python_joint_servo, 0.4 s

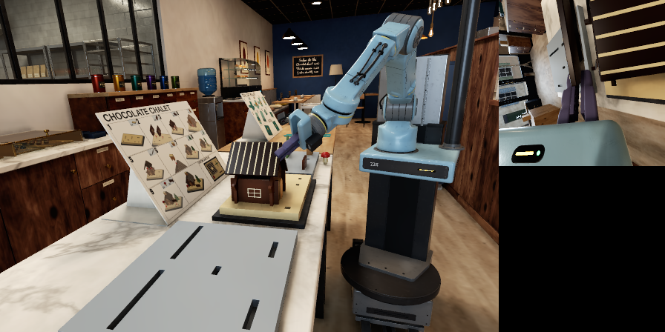R joints -11 50 -22 84 -102 14 1, 795 -104 968, 73 -43 -54, -67 -25 -70, 4. Torso joints 504. Base. Camera 1379 256 1132, -76 -59 -27, -60 80 -5
arm.servo_j([-0.195, 0.875, -0.393, 1.457, -1.778, 0.240, 0.009])
arm.gripper.move(0.004)
torso.move(0.504)
base.move(0.000, 0.000, 0.000)

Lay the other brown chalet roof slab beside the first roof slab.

arm.servo_j([-0.185, 0.885, -0.372, 1.466, -1.890, 0.265, 0.109])
arm.gripper.move(0.002)
